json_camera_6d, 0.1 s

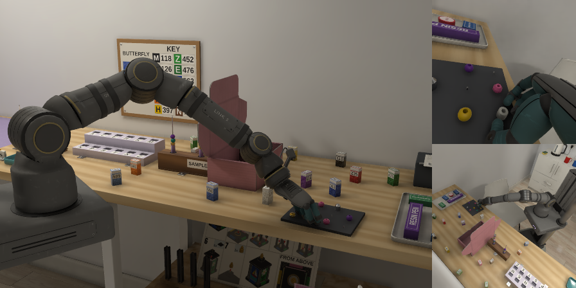R 225 183 1125, 38 81 44, 44 25 -86, 14, tips 14 21 91, 14 58 92, 6 37 62. Base. Camera 498, -1 -96 -28
{"arm": {"position": [0.225, 0.183, 1.125], "rotation": [0.810, -0.522, 0.267, 0.445, 0.252, -0.859], "gripper": 0.014, "thumb": [0.014, 0.021, 0.091], "index": [0.014, 0.058, 0.092], "middle": [0.006, 0.037, 0.062]}, "base": [0.000, 0.000, 0.000]}

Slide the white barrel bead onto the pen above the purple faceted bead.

{"arm": {"position": [0.225, 0.184, 1.125], "rotation": [0.810, -0.522, 0.267, 0.445, 0.252, -0.859], "gripper": 0.007, "thumb": [0.014, 0.026, 0.091], "index": [0.014, 0.053, 0.092], "middle": [0.006, 0.037, 0.061]}, "base": [0.000, 0.000, 0.000]}
